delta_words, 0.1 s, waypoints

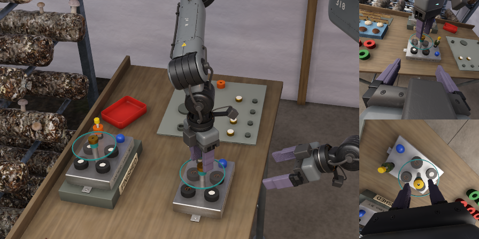R 15 974 1075, 0 100 0, 53 0 -84, 46. L 195 949 1005, -81 50 30, 35 0 94, 94. Base. Camera 1111, -3 61 79, 100 5 0

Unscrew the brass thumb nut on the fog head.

R down 1 tipaway 0 close 5 L up 1 B500500500
